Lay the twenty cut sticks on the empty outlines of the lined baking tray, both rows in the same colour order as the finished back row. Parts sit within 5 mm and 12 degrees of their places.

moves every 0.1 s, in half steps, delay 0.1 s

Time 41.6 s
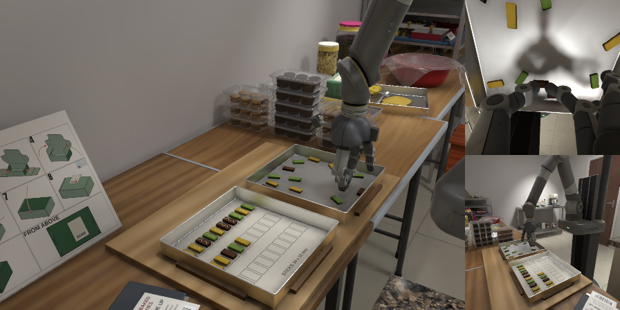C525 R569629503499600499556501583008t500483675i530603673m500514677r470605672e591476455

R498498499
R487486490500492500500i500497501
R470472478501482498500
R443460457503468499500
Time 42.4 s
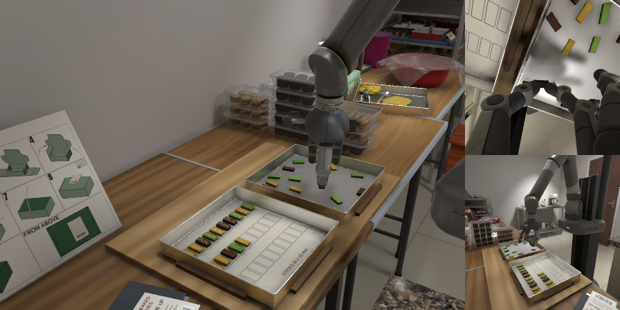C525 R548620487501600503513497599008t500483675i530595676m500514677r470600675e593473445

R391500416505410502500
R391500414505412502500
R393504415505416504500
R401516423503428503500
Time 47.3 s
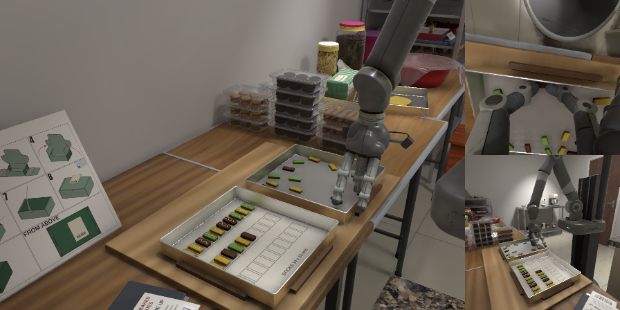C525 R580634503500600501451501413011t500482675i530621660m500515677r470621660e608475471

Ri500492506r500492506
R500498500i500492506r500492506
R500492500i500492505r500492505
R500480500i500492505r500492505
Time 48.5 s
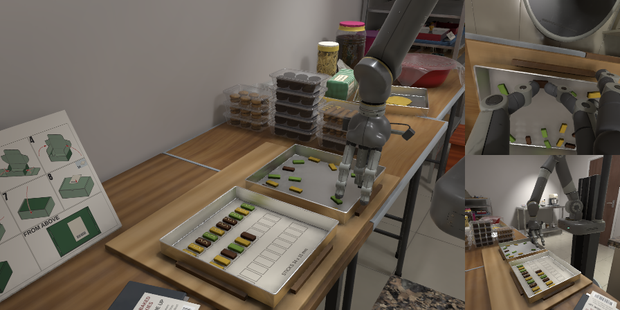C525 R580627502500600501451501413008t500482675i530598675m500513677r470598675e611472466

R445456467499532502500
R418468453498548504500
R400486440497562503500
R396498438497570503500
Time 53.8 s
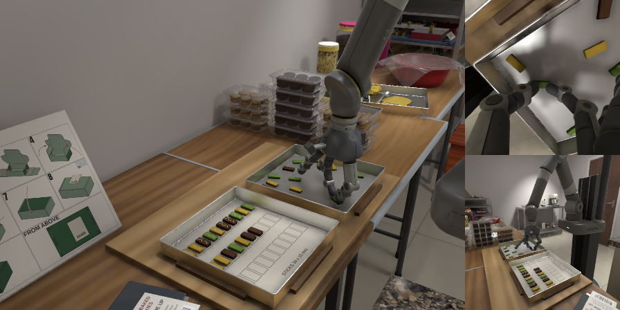C525 R562634494500600499462501592011t500482675i530621661m500516677r470621661e590477459

R500502500i500492506r500492506
R500498500i500492506r500492505
R500492500i500492505r500492505
R500480500i500493505r500492505
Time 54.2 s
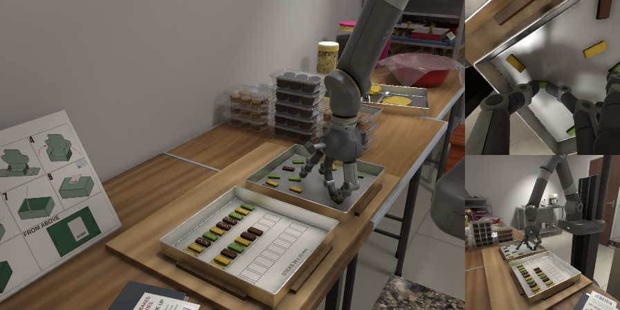C525 R562634494500600499462501592009t500482675i530612668m500515677r470610669e590477459

R500470500i500496502r500492505
R500480500i500496502r500492504
R500494500i500499500r500495502
R500500500i500496502r500497501
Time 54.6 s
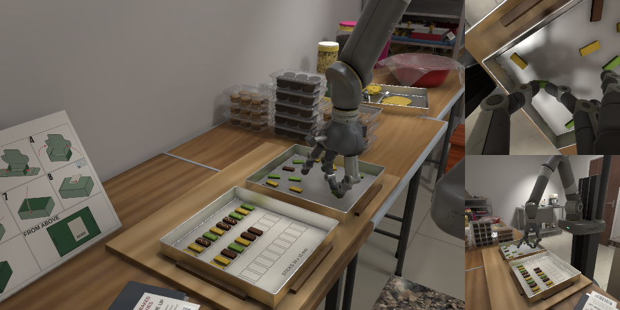C525 R562629494500600499462501592008t500483675i530604672m500514677r470600674e594475456

Ri500495502r500496502
R500498500
R496488498i500495502r500496502
R490474493500498500500i500495502
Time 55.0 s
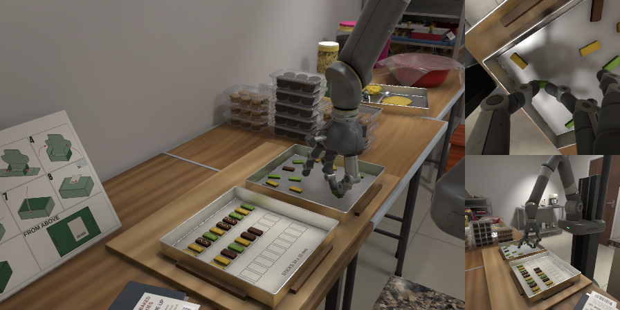C525 R562629494500600499462501592008t500483675i530599674m500514677r470596676e594475456

R466458478502490501500
R437454463504482502500
R411468445505472502500
R393488435505464502500
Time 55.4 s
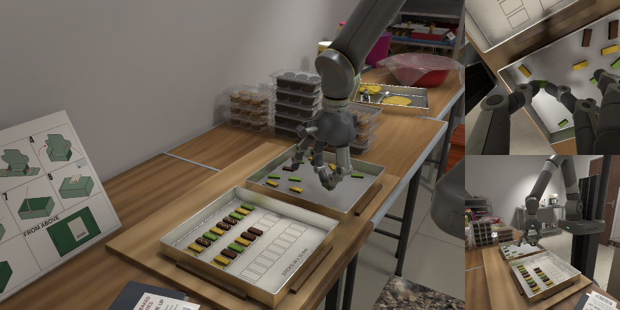C525 R552620488499600501453499588008t500483675i530595676m500514677r470595677e597472450

R385498429507458503500
R385504429506456505500
R392516432506460507500
R403530442504468506500
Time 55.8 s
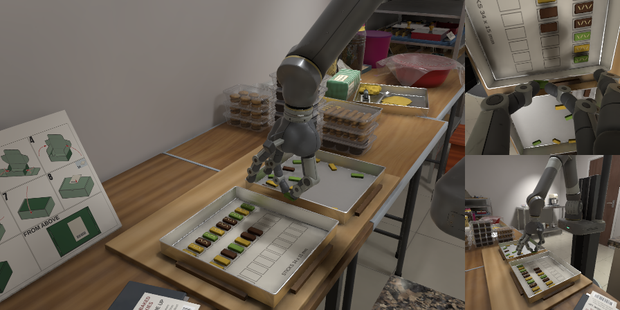C525 R527620473496600506428493569008t500483675i530595676m500514677r470595677e589474444

R427544457502478505500
R457550474500486504500
R481540489
R496526500
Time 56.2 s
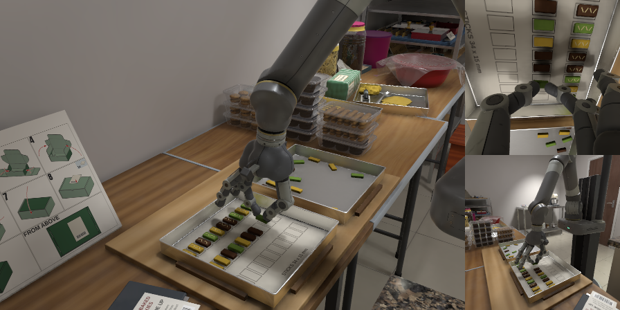C525 R513630464493600506418490557008t500483675i530595676m500514677r470595677e577482442

R502516501
R504512502
hold
hold
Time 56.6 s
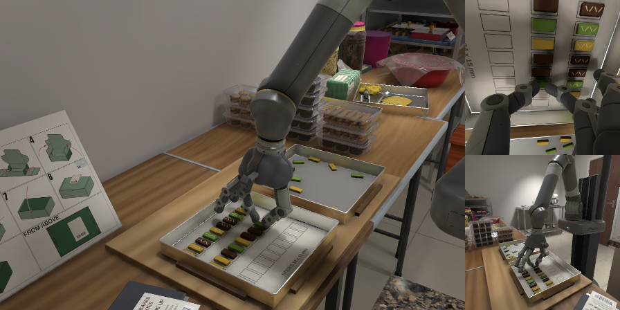C525 R513633465492599506419490557008t500483675i530595676m500514677r470595677e574484443

hold
R500502500t500503499i500502499m500496498r500503498
Rt500498500i500513493m500501500r500514492
R500494500t500493501i500521488m500507501r500524486
R499484502500502500500t500491501i500523486m500510501r500521487
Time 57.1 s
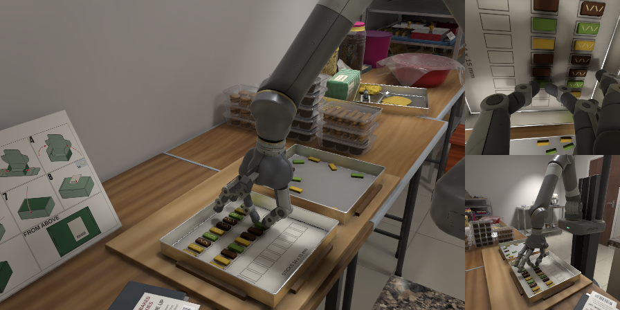C525 R513633465492599506419490557008t500483675i530602673m500514677r470602673e574484443

R502462505500514500500i500519487r500516489
R507442510500530500500r500507494
R513442519498556499500r500505496
R517456530497580497500i500502498r500505496
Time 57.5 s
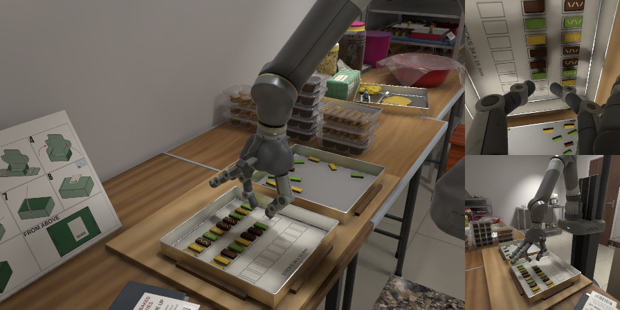C525 R514624466493599507429490570026t500475676i530623659m500524678r470620661e579480441

R521478542497592497500r500505496
R528494550496594498500i500503497
R533500554496594498500
R534500557496596498500r500501499
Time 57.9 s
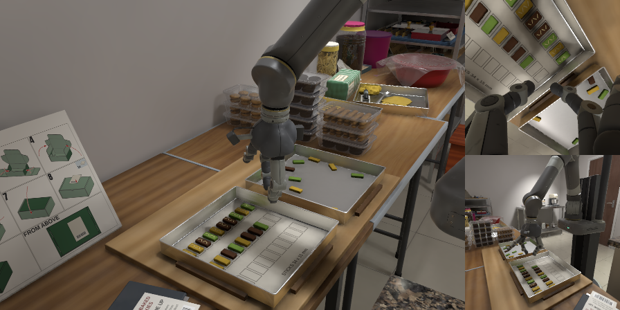C525 R520619476499600507491493599026t500474676i530622659m500524678r470624657e580479437

R532500556497594501500
R535500555497594501500
R536500556497594501500
R535502555499594502500
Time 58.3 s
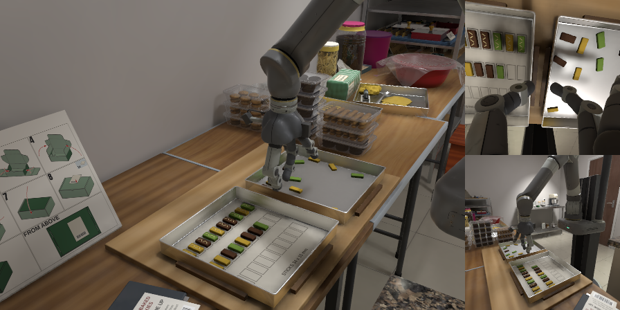C525 R528619488503600503560496580027t500474676i530622659m500524678r470625657e578480438

R533500554499594502500
R534500552498594504500e480514500
R532504547498594504500
R528512541501592503500
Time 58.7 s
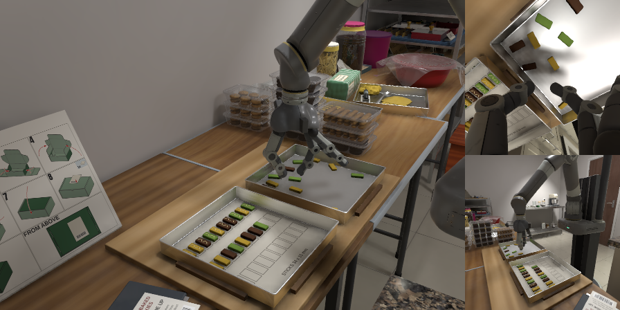C525 R535620500501600500598499519027t500474676i530622659m500524678r470625657e575483439

R521526531501582503500
R514536522501568503500
R509532515502542501500
R504522506502518501500
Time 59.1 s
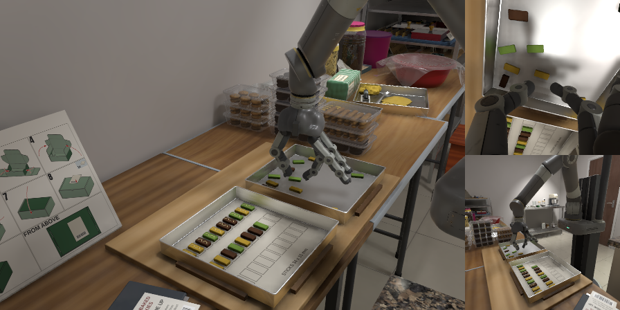C525 R539626506499600500593501462027t500474676i530622659m500524678r470625657e568488439

R502512501
hold
hold
hold
R500518500500516500500t500506500i500502498m500495500
